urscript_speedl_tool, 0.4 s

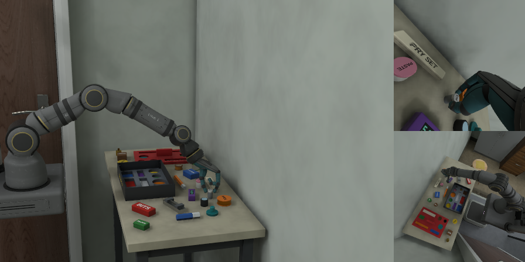R 55 671 1603, 0 98 -20, 100 0 -1, 9, tips 13 24 104, 13 55 106, 5 37 62. Base. Camera 703, 0 28 96, 100 -1 0

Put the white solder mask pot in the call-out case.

speedl(in_tool([0.000, 0.000, 0.000, 0.00, 0.00, 0.00]), a=5)
rq_move(255)
set_thumb([0.001, 0.014, -0.006])
set_index([0.002, -0.016, -0.005])
set_middle([0.000, -0.001, -0.004])
set_base([0.000, 0.000, 0.000])
